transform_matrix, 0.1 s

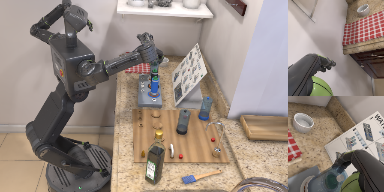R 550 -100 161, -1 0 -100, 100 -3 -1, 52, tips 15 14 124, 25 81 125, 6 80 125, -10 41 58, -21 40 53. L 260 405 250, 0 -1 -100, -100 0 0, 96, tips 15 12 123, 21 -106 124, 4 -106 125, -13 -107 122, -28 -104 102. Base. Camera -466 -1403 1022, 48 67 -57, 83 -55 7
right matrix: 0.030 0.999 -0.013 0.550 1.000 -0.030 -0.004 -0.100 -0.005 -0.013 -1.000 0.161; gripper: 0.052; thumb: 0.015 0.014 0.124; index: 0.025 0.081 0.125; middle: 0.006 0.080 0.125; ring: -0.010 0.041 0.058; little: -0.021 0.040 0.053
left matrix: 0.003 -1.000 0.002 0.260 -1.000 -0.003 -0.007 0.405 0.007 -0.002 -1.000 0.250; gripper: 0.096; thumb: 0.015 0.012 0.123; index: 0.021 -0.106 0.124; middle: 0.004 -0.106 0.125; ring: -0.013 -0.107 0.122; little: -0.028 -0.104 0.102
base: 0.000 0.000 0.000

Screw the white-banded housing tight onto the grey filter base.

right matrix: 0.481 0.877 -0.007 0.551 0.877 -0.481 -0.005 -0.100 -0.008 -0.004 -1.000 0.163; gripper: 0.037; thumb: 0.017 0.034 0.121; index: 0.023 0.071 0.124; middle: 0.006 0.069 0.123; little: -0.021 0.041 0.052
